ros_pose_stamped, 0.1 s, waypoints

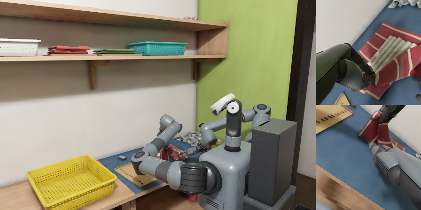R 403 -174 30, 2 7 -100, 100 -7 2, 28, tips 58 103 74, 33 142 96, 6 153 101, -22 144 97. L 593 -140 100, -6 1 -100, -90 43 6, 0, tips 17 -37 124, 24 -52 125, 6 -50 126, -13 -48 121. Base. Camera -389 834 663, 72 -67 -20, -69 -73 -2
right_pose: {position: {x: 0.4033, y: -0.1742, z: 0.0299}, orientation: {x: -0.731, y: -0.681, z: -0.033, w: 0.017}}
right_gripper: {position: 0.0279}
right_thumb: {thumb_x: 0.0578, thumb_y: 0.1033, thumb_z: 0.0741}
right_index: {index_x: 0.0333, index_y: 0.1423, index_z: 0.0961}
right_middle: {middle_x: 0.0056, middle_y: 0.1530, middle_z: 0.1013}
right_ring: {ring_x: -0.0219, ring_y: 0.1443, ring_z: 0.0969}
left_pose: {position: {x: 0.5930, y: -0.1405, z: 0.0995}, orientation: {x: 0.534, y: -0.845, z: -0.021, w: 0.021}}
left_gripper: {position: 0.0000}
left_thumb: {thumb_x: 0.0168, thumb_y: -0.0375, thumb_z: 0.1242}
left_index: {index_x: 0.0239, index_y: -0.0516, index_z: 0.1253}
left_middle: {middle_x: 0.0056, middle_y: -0.0496, middle_z: 0.1257}
left_ring: {ring_x: -0.0126, ring_y: -0.0480, ring_z: 0.1212}
base: {forward: 0.0000, left: 0.0000, turn_left: 0.000}

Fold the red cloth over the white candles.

right_pose: {position: {x: 0.4179, y: -0.2093, z: 0.0475}, orientation: {x: -0.712, y: -0.702, z: -0.024, w: -0.002}}
right_gripper: {position: 0.0281}
right_thumb: {thumb_x: 0.0574, thumb_y: 0.1033, thumb_z: 0.0739}
right_index: {index_x: 0.0334, index_y: 0.1423, index_z: 0.0961}
right_ring: {ring_x: -0.0223, ring_y: 0.1443, ring_z: 0.0969}
left_pose: {position: {x: 0.6141, y: -0.1429, z: 0.0931}, orientation: {x: 0.535, y: -0.845, z: -0.021, w: 0.021}}
left_thumb: {thumb_x: 0.0181, thumb_y: -0.0535, thumb_z: 0.1185}
left_index: {index_x: 0.0229, index_y: -0.0413, index_z: 0.1214}
left_middle: {middle_x: 0.0056, middle_y: -0.0428, middle_z: 0.1221}
left_ring: {ring_x: -0.0131, ring_y: -0.0479, ring_z: 0.1212}
